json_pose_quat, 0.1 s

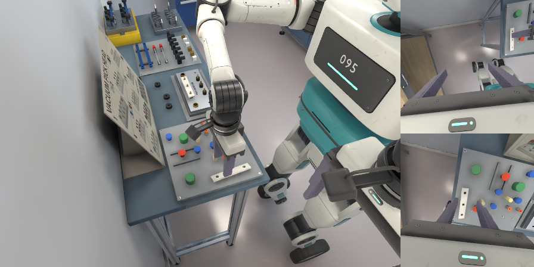R 420 -11 60, 0 0 -100, 6 -100 0, 56. L 339 275 249, 0 0 -100, 0 -100 0, 128. Base. Camera 568 323 653, -16 -60 -78, -95 30 -4
{"right": {"position": [0.420, -0.011, 0.060], "rotation": [0.000, 0.999, 0.032, -0.001], "gripper": 0.056}, "left": {"position": [0.339, 0.275, 0.249], "rotation": [0.000, 1.000, 0.000, 0.001], "gripper": 0.128}, "base": [0.000, 0.000, 0.000]}

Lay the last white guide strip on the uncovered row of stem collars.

{"right": {"position": [0.421, -0.011, 0.056], "rotation": [0.000, 1.000, 0.031, -0.001]}}
